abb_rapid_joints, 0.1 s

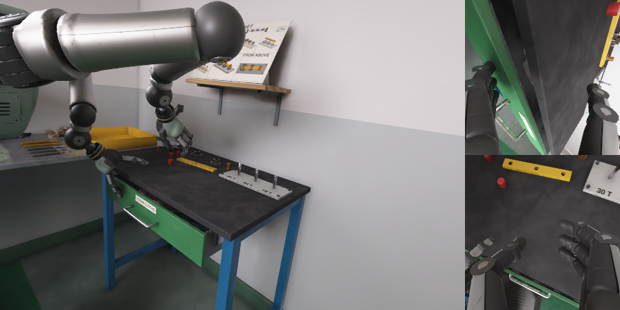R joints 117 62 -120 136 -55 -26 -128, 517 -221 934, 58 16 -80, 26 -97 -1, 45, tips 0 -32 145, 23 31 146, 0 31 147, -23 30 147. L joints 99 -4 -132 121 -48 -59 -1, 451 -61 788, 65 -32 -69, 60 -33 73, 126, tips 0 76 145, 23 -72 148, 0 -74 147, -23 -74 147. Torso joints 667. Base. Camera -159 -790 1153, 87 43 -25, 47 -88 11
T_ROB_R: MoveAbsJ [117.1,62.4,-120.0,136.2,-55.1,-25.9,-128.2], vmax, fine, tool0;
T_ROB_R: g_MoveTo 44.7;
T_ROB_R: Set_thumb [0.0,-31.9,144.9];
T_ROB_R: Set_index [23.0,30.7,146.2];
T_ROB_R: Set_middle [0.0,30.5,146.6];
T_ROB_R: Set_ring [-23.0,30.5,146.7];
T_ROB_L: MoveAbsJ [99.0,-3.9,-132.1,121.1,-48.5,-59.2,-0.7], vmax, fine, tool0;
T_ROB_L: g_MoveTo 126.1;
T_ROB_L: Set_thumb [0.0,75.6,144.9];
T_ROB_L: Set_index [23.0,-71.9,147.7];
T_ROB_L: Set_middle [0.0,-73.8,146.7];
T_ROB_L: Set_ring [-23.0,-73.8,146.8];
Set_torso [666.6];
Set_base [0.0,0.0,0.0];

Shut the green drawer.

T_ROB_R: MoveAbsJ [117.3,62.3,-119.9,136.1,-55.4,-25.5,-128.1], vmax, fine, tool0;
T_ROB_R: g_MoveTo 44.8;
T_ROB_R: Set_thumb [0.0,-31.7,144.6];
T_ROB_R: Set_index [23.0,31.0,146.1];
T_ROB_R: Set_middle [0.0,30.8,146.5];
T_ROB_R: Set_ring [-23.0,30.2,146.7];
T_ROB_L: MoveAbsJ [98.9,-3.0,-132.7,120.5,-45.0,-60.1,-4.5], vmax, fine, tool0;
T_ROB_L: g_MoveTo 125.9;
T_ROB_L: Set_thumb [0.0,75.2,144.4];
T_ROB_L: Set_index [23.0,-60.7,150.7];
T_ROB_L: Set_middle [0.0,-73.1,147.1];
T_ROB_L: Set_ring [-23.0,-73.7,146.9];
Set_torso [664.4];
